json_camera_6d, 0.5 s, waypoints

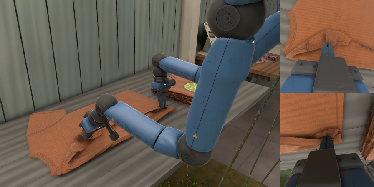R 111 53 1329, 9 94 33, 69 -30 66, 4. L -208 160 1028, -43 55 72, 69 -30 65, 3. Base. Camera 652, 0 -91 -42
{"right": {"position": [0.111, 0.053, 1.329], "rotation": [-0.717, -0.170, 0.676, 0.691, -0.303, 0.656], "gripper": 0.004}, "left": {"position": [-0.208, 0.160, 1.028], "rotation": [-0.574, -0.780, 0.249, 0.694, -0.303, 0.653], "gripper": 0.003}, "base": [0.000, 0.000, 0.000]}

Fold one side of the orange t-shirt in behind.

{"right": {"position": [0.124, 0.042, 1.311], "rotation": [-0.717, -0.169, 0.677, 0.691, -0.303, 0.656], "gripper": 0.006}, "left": {"position": [-0.192, 0.116, 0.987], "rotation": [-0.601, -0.746, 0.287, 0.691, -0.305, 0.655], "gripper": 0.003}, "base": [0.000, 0.000, 0.000]}
